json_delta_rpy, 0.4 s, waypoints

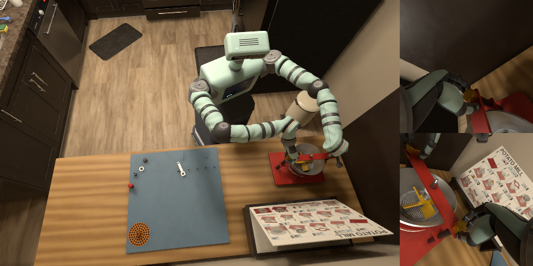R 562 9 209, 0 0 -100, 99 -10 0, 15, tips 13 25 104, 19 56 106, 3 49 102. L 651 220 210, 0 1 -100, -12 -99 -1, 33, tips 13 -16 104, 18 -62 105, 3 -62 105. Base. Camera 665 -517 1207, -38 19 -90, 46 89 -1

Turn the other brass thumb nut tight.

{"right": {"position": {"x": 0.8, "y": 3.9, "z": 0.0}, "rotation": {"roll": 0.0, "pitch": 0.1, "yaw": 0.3}, "grip": 0.06, "thumb": {"thumb_x": 2.8, "thumb_y": 3.2, "thumb_z": -0.6}, "index": {"index_x": -2.1, "index_y": -6.2, "index_z": -1.1}, "middle": {"middle_x": 0.1, "middle_y": 5.2, "middle_z": 2.2}}, "left": {"position": {"x": 0.8, "y": 3.6, "z": -2.1}, "rotation": {"roll": -0.1, "pitch": 0.1, "yaw": 0.0}, "grip": 0.42, "thumb": {"thumb_x": 0.1, "thumb_y": 0.6, "thumb_z": 0.0}, "index": {"index_x": -0.1, "index_y": -0.5, "index_z": 0.0}, "middle": {"middle_x": 0.1, "middle_y": 0.6, "middle_z": -0.1}}, "base": {"forward": 0.1, "left": 0.3, "turn_left": 0.0}}
